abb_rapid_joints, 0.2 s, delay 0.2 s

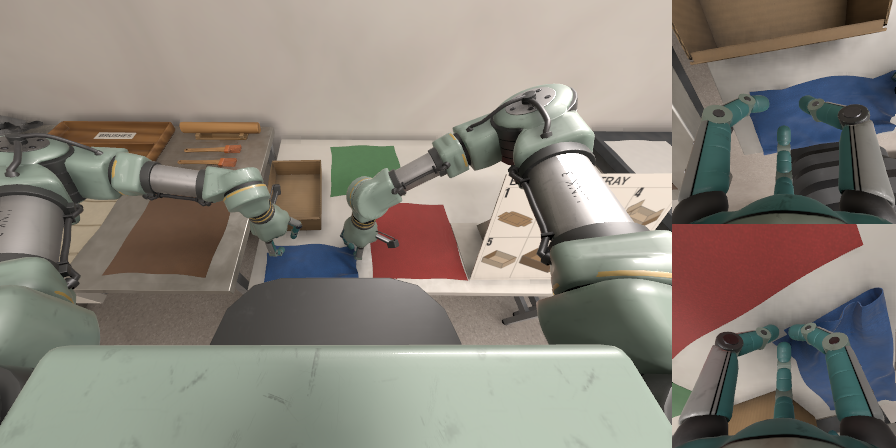R joints 92 16 -127 111 94 -63 -5, 400 -61 816, 0 3 -100, -49 87 3, 14, tips 0 -15 147, 13 7 147, -13 8 147. L joints 85 41 -109 126 -136 81 0, 401 148 868, 10 -10 -99, 39 -91 14, 40, tips 0 28 147, 24 -14 146, -24 -14 147. Torso joints 400. Base. Head 0 57. Camera 96 1 1421, 54 0 -84, 0 -100 0
T_ROB_R: MoveAbsJ [91.7,16.4,-127.0,110.7,93.7,-62.7,-4.6], vmax, fine, tool0;
T_ROB_R: g_MoveTo 14.2;
T_ROB_R: Set_thumb [0.0,-15.3,146.6];
T_ROB_R: Set_index [13.2,7.5,146.8];
T_ROB_R: Set_middle [-12.8,7.5,146.5];
T_ROB_L: MoveAbsJ [84.7,41.1,-108.9,125.7,-136.2,80.9,-0.4], vmax, fine, tool0;
T_ROB_L: g_MoveTo 40.0;
T_ROB_L: Set_thumb [0.0,28.1,146.5];
T_ROB_L: Set_index [24.2,-14.1,146.5];
T_ROB_L: Set_middle [-24.1,-14.0,146.5];
Set_torso [399.6];
Set_base [0.0,0.0,0.0];
Set_head [-0.1,56.9];

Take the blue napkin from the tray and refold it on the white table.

T_ROB_R: MoveAbsJ [91.4,16.3,-127.1,110.5,93.4,-62.7,-4.6], vmax, fine, tool0;
T_ROB_R: g_MoveTo 16.1;
T_ROB_R: Set_thumb [0.0,-14.9,146.7];
T_ROB_R: Set_index [15.7,9.0,148.0];
T_ROB_R: Set_middle [-12.9,7.1,147.0];
T_ROB_L: MoveAbsJ [85.4,39.9,-107.8,125.8,-134.9,80.2,-2.3], vmax, fine, tool0;
T_ROB_L: g_MoveTo 40.3;
T_ROB_L: Set_thumb [0.0,27.9,146.5];
T_ROB_L: Set_index [24.1,-14.2,146.4];
T_ROB_L: Set_middle [-24.0,-14.2,146.5];
